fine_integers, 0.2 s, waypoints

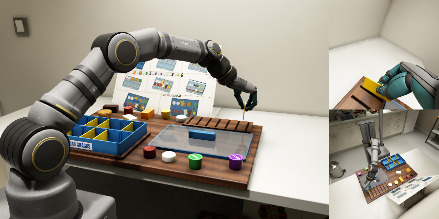R 605 -330 104, 34 -1 -94, -1 -100 0, 0, tips 13 33 104, 19 42 105, 4 44 105. Base. Camera -365 -441 406, 88 35 -31, 36 -93 -2
60495,-32971,10399,30904,-86,5404,0,1296,3263,10374,1907,4202,10508,355,4360,10451,0,0,0

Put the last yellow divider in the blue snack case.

56809,-28302,12501,30867,-59,5030,21,1457,4643,9839,1682,3204,10046,410,4031,10301,3,-2,0
